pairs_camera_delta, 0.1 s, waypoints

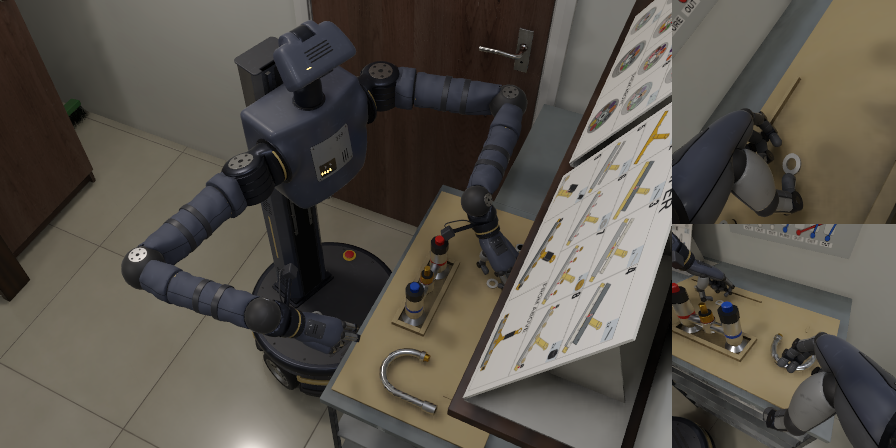R 3 229 1640, 25 18 95, 93 24 -29, 54, tips 15 12 124, 24 81 125, 7 81 125, -10 40 66, -22 39 59. L 388 140 1832, 7 63 78, -55 -63 55, 23, tips 17 -20 106, 17 -73 108, 6 -43 74, -10 -40 66, -21 -39 60. Base. Camera 1556, -7 -63 -77

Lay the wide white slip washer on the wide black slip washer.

R: position x=+1 y=+0 z=+0 grip=+1 thumb thumb_x=+0 thumb_y=+0 thumb_z=+0 index index_x=+0 index_y=+0 index_z=+0 middle middle_x=+0 middle_y=+0 middle_z=+0 ring ring_x=+0 ring_y=+0 ring_z=-1 little little_x=+0 little_y=+0 little_z=-1 | L: position x=+1 y=+10 z=+14 rotation rx=-0.3 ry=-0.1 rz=-0.5 grip=+1 thumb thumb_x=-1 thumb_y=+1 thumb_z=+1 middle middle_x=+0 middle_y=+0 middle_z=+0 ring ring_x=+0 ring_y=+0 ring_z=+0 little little_x=+0 little_y=+0 little_z=+0 | base forward=+1 left=+0 turn_left=-0.1
